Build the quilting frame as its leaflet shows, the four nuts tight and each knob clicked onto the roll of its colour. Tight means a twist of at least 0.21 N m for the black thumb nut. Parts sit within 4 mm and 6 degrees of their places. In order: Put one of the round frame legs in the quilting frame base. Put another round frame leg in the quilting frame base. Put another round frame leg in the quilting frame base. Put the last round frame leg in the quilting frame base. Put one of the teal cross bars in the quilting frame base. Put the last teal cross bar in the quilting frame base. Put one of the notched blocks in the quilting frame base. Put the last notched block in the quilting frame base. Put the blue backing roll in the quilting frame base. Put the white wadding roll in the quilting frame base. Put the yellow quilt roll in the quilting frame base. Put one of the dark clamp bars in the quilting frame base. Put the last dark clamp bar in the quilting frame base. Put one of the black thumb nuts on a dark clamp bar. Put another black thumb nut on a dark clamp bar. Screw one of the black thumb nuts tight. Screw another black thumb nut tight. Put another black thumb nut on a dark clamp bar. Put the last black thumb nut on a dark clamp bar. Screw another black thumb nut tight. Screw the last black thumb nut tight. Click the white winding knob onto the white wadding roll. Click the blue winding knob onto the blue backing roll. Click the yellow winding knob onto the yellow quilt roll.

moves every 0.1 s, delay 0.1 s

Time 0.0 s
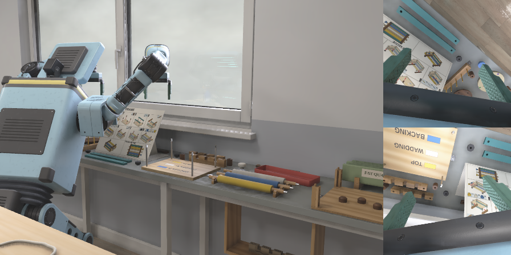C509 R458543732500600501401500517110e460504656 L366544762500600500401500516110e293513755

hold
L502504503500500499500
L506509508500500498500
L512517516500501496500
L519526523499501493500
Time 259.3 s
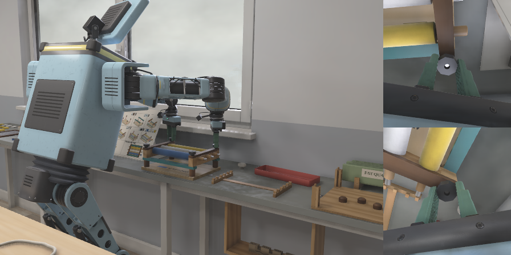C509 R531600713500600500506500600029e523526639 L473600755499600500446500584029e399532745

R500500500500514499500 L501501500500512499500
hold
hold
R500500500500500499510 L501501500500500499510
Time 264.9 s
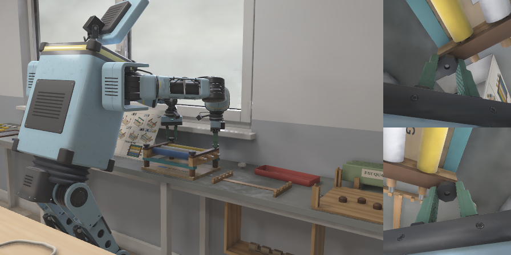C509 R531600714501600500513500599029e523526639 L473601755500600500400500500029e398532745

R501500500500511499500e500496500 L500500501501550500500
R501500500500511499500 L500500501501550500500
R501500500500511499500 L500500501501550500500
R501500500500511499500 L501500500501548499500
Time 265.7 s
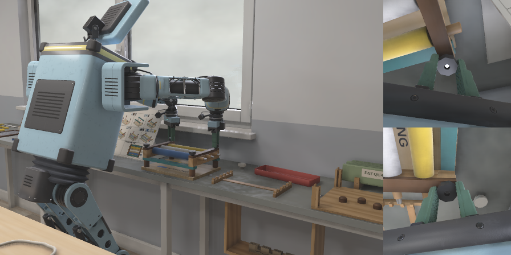C509 R531600714501600500536500593029e523525640 L473601755500600500458500591029e398532745

R500500500500507499500
R500500500500512499500
R500500500500510500500
hold
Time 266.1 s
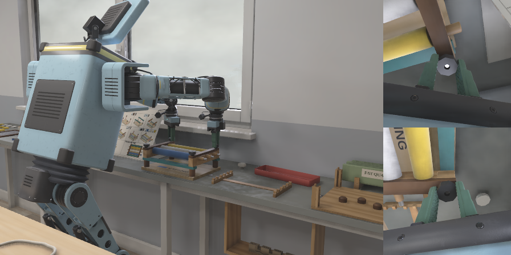C509 R531600714501600500543500590029e523525640 L473601755500600500459500591029e398532745

hold
R501500500500501500513 L501500500500501500513
hold
hold
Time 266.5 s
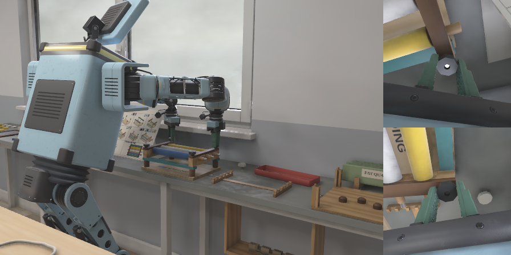C509 R531600713501600500546500589042e523525639 L474601755500600500459500591041e399532745

hold
R499500500
hold
R500499500 L499499500
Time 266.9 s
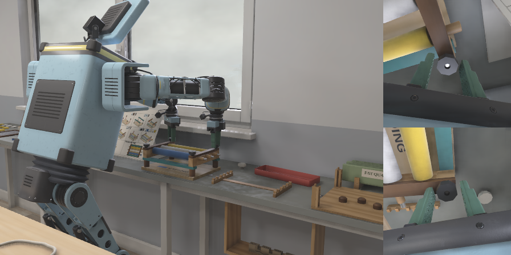C509 R531600714501600500547500588042e523525640 L474601755500600500460500592042e399532745

R500492500 L496492500
R502483500500500500512 L490485501500498500500
R508474501501498499500 L474482502500490500500
R515470502501493497500e500483497 L458483502500482500500
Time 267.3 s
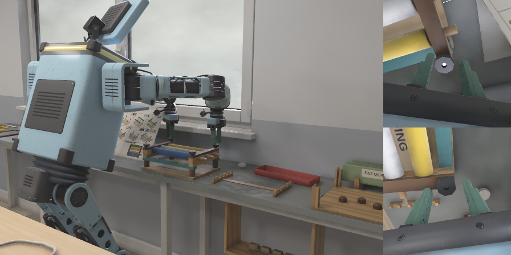C509 R533593714501600500546499589054e524522638 L468596755500600501454499589042e392529751

R520475503502479492500 L446486503500477500500
R523485504503465488500 L439489503500475500500
R527494504504459486500 L436492502499475500500
R531494506505458485500e505497485 L436490502499475500500e438489519
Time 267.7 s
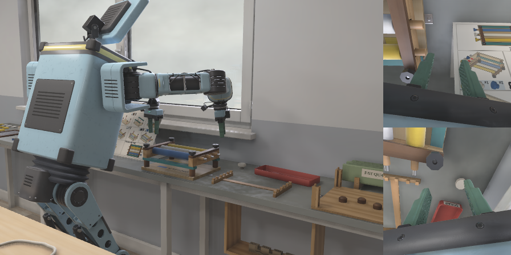C509 R543586715516598509501491600054e525518635 L442590756501600501426500567042e367524764

R531497507504457485500e505498485 L436490502500474501500e439489513
R531500507504457484500e504503484 L436491502500474501500e439492508
R528503507505457485500e504507482 L436491503499475500500e437494502
R525506506505459485500e504509484 L436490503499475500500
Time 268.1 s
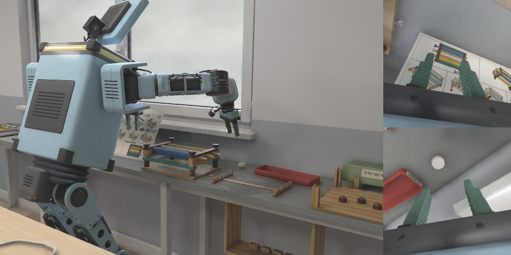C509 R555585718525593527445491583054e526518630 L418587756501600501408500538042e346521767

R523516505504466487500 L436491502499475501500
R521526505503474491500 L436492502499475501500
R514540504501485495500 L436491503500474501500
R507551502 L437491503500475501500
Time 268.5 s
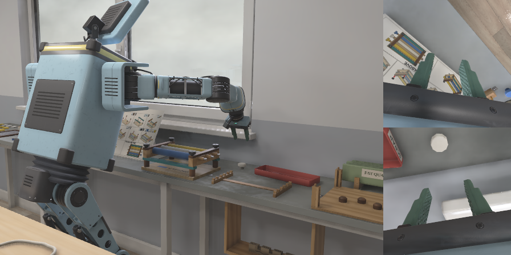C509 R565597720524587544412500548054e527527627 L387582757500600501400500496042e310520760

R502551500e494524513 L442492503500477500500
R500544500e494520511 L451493502499480500500
R500531500e495516509 L464495501499486501500
R500521499e497511505 L477497501500491501500
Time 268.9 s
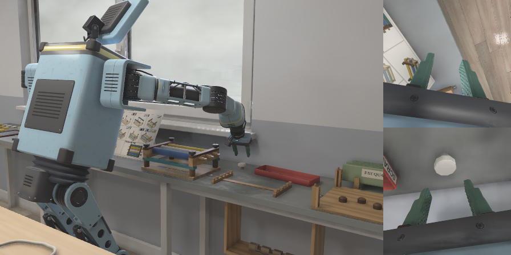C509 R566616720524587544412500547054e524537632 L365579757500600500405500468042e289520748

R501508501e498504503 L490498501
L497500500
R500500500
hold
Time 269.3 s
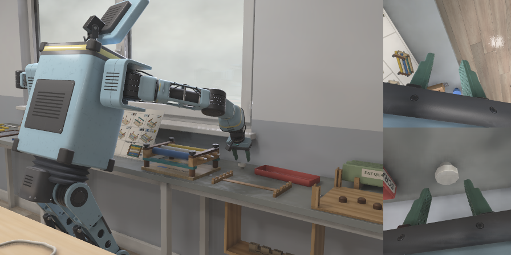C509 R566618721524587544412500547054e524538633 L363578758500600501407500464042e287520746

hold
hold
R499505502
R499511503
R499515502
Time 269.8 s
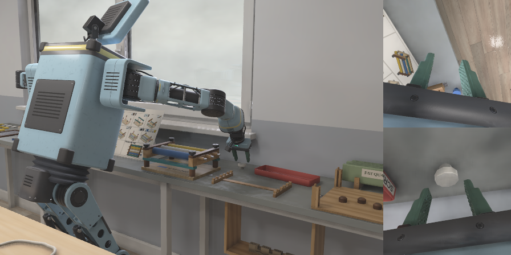C509 R566620721524587544412500548054e523540634 L363578758500600501407500464042e287520746

R500515501501500500500
R500513500
R500510501
R500506501
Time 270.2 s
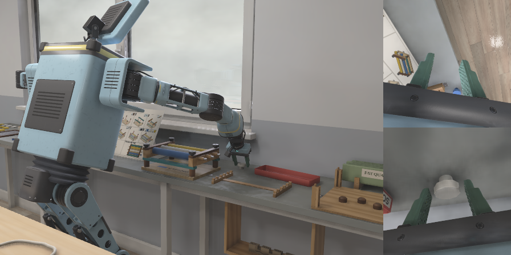C509 R566626721524586544412500548054e522543635 L363578758500600501407500464042e287520746

hold
hold
R500500499500500500460
R500500499500500500460
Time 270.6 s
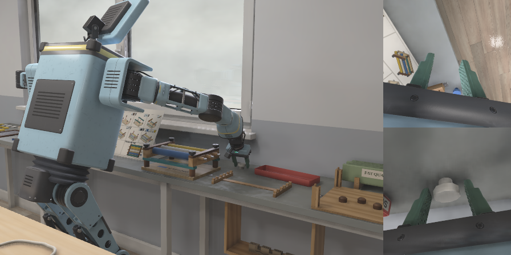C509 R566627721524586545412500548051e521544636 L363578758500600501407500464042e287520746

R500500500500500500460
R500500500500500500461
hold
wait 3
R499493498
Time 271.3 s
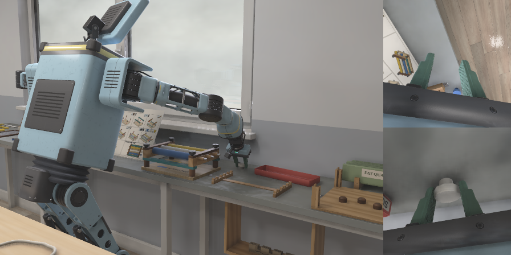C509 R566627721524586545412500548038e521544636 L363578758500600501407500464042e287520746

R497487494499501502500
R492485487498508510500
R487488480496515519500
R484491476494521527500e504491493
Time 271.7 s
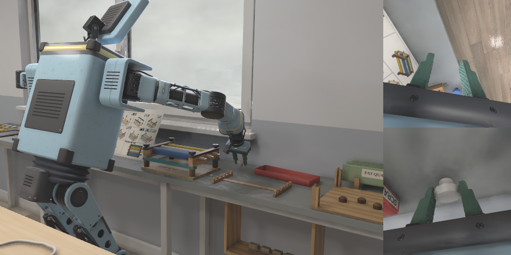C509 R562621716516591539419489558038e524540630 L363578758500600501407500464042e287520746

R482492475493525533500
R479492472492526535500
R477492469492526536500
R477491469492527536500
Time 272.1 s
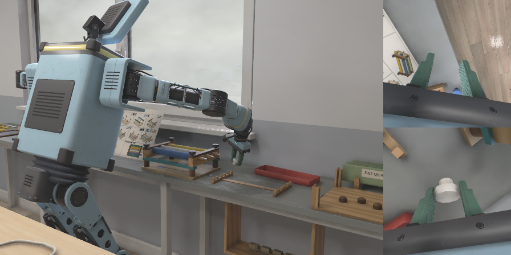C509 R554618704481594529460466585038e525539627 L363579758500600500407500464042e287520746

R478490470492527536500
R477490471492527536500
R478489472492527536500
R480489475492527536500e500508479
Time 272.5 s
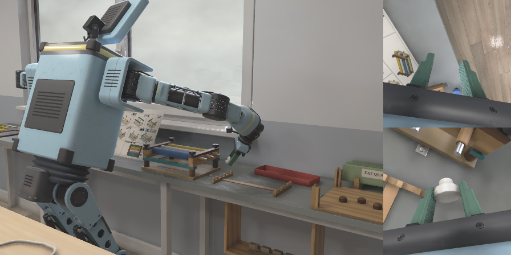C509 R544613691447578534516470594038e525542619 L363579758500600501407500464042e287520746

R482490478493527535500e499510476
R484492482494523530500e496516473
R485494486495518525500e495517473
R486500491497510515500e495512480
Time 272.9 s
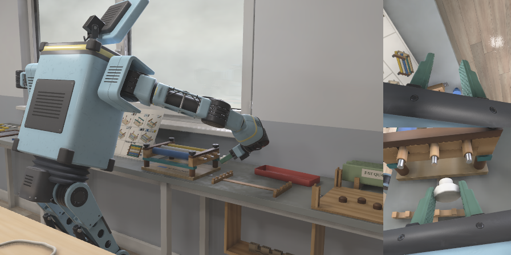C509 R537609683431553549556496583038e524548607 L363579758500600501407500464042e287520746

R488503496e497506486
R493502500500501500500e498501493
R497502500e499501497
hold
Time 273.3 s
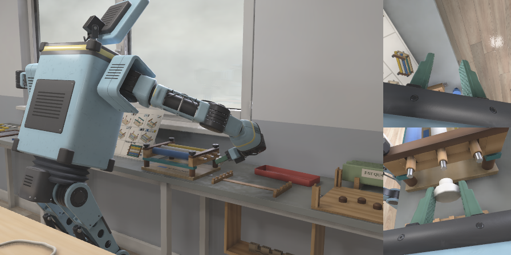C509 R534610682431551552559499580038e523549603 L363578758500600501407500464042e287520746

hold
R497496502501499501500
R494493504501498502500
R493494506
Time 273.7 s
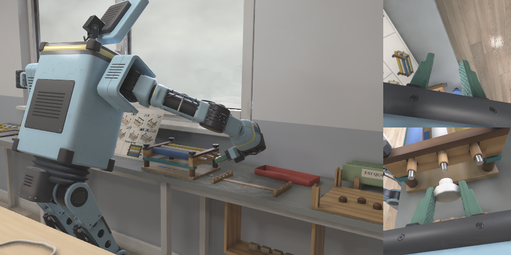C509 R532609682429549551558500581038e523549604 L363578758500600501407500464042e287520746

R493497506500500501500
R493499505
R493500505
R493500505
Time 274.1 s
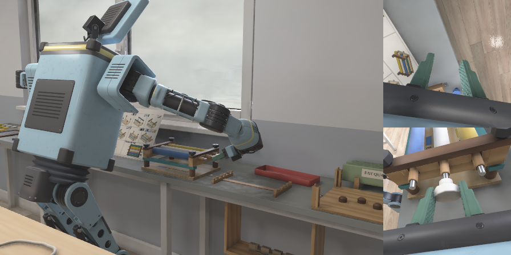C509 R529608685429549551558500581038e523549603 L363578758500600501407500464042e287520746

R493500505
R492500505
hold
hold
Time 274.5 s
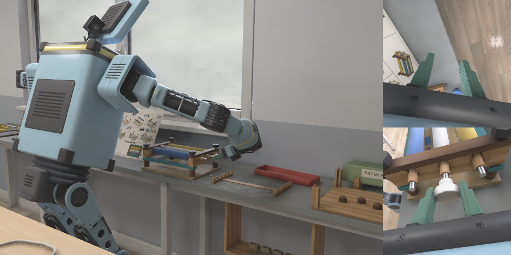C509 R529608685430549551559500581038e523549602 L363578757500600501407500464042e287520746

hold
R493500505
R494500504
R494501503
R494500503
R494499503
R495499503
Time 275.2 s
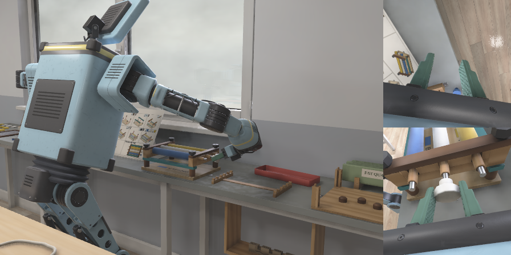C509 R529608685430549551559500581038e523549602 L363578758500600501407500464042e287520746

hold
R496500504
R497500504
R497501504
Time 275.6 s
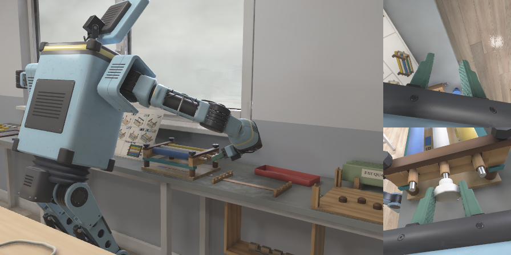C509 R529608685429549551558500581038e523549603 L363578757500600501407500464042e287520746

R496502504
R496501503
R496502503
R496502502
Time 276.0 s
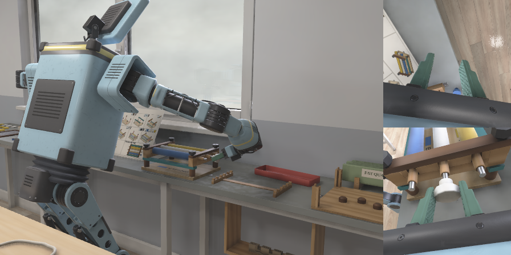C509 R529608685429549551558500581038e523549603 L363578757500600501407500464042e287520746

R495501501
R494501500
hold
R495499501
